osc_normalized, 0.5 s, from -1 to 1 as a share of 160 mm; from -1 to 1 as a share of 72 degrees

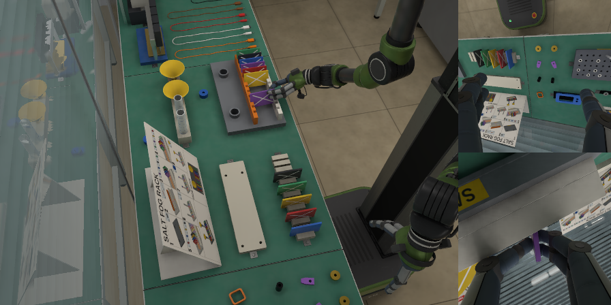R 328 -442 88, 98 11 -19, -4 93 37, 1, tips 0 -9 145, 12 9 147, -12 9 147. L 366 339 372, 11 -26 -96, 24 94 -23, 126, tips 0 75 145, 12 -74 147, -12 -74 147. Base. Camera 807 560 1299, -17 -54 -83, -95 30 0

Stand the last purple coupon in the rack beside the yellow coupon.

[0.000, 0.000, 0.000, 0.000, 0.000, 0.000, 0.74, 0.000, -0.060, 0.005, 0.000, 0.047, -0.002, 0.000, 0.059, 0.005, 0.000, 0.000, 0.000, 0.000, 0.000, 0.000, -1.00, 0.000, 0.000, 0.000, 0.000, 0.000, 0.000, 0.000, 0.000, 0.000, 0.000, 0.000, 0.000]
